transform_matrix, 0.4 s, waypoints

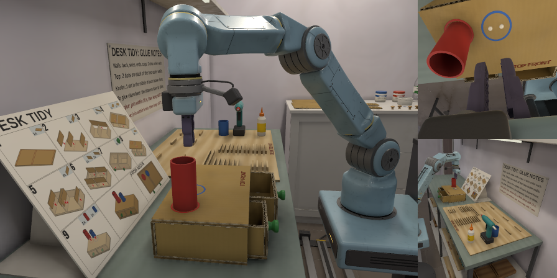R 523 379 1055, 0 0 -100, 7 -100 0, 15. Base. Camera 378 915 1205, 18 -95 -26, -98 -18 -3
matrix: 0.997 0.072 -0.003 0.523 0.072 -0.997 -0.002 0.379 -0.004 0.002 -1.000 1.055; gripper: 0.015
base: 0.000 0.000 0.000

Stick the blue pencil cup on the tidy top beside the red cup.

matrix: 0.938 0.347 -0.002 0.533 0.347 -0.938 0.000 0.236 -0.002 -0.001 -1.000 1.045; gripper: 0.018
